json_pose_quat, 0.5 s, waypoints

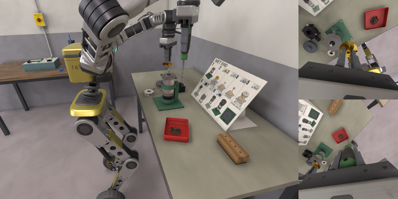R 376 -312 449, -1 0 -100, -49 -87 1, 32. L 386 1 317, 0 0 -100, -62 -78 0, 16. Base. Camera 201 -856 565, 8 87 -49, 99 -10 -2
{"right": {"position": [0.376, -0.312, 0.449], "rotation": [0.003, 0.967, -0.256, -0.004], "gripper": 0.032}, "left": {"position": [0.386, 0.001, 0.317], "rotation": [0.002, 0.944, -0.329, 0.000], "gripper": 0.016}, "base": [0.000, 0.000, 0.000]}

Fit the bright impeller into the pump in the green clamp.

{"right": {"position": [0.374, -0.313, 0.450], "rotation": [0.002, 0.967, -0.256, -0.002], "gripper": 0.023}, "left": {"position": [0.385, -0.001, 0.318], "rotation": [0.001, 0.944, -0.330, 0.000], "gripper": 0.000}, "base": [0.021, 0.001, 0.072]}
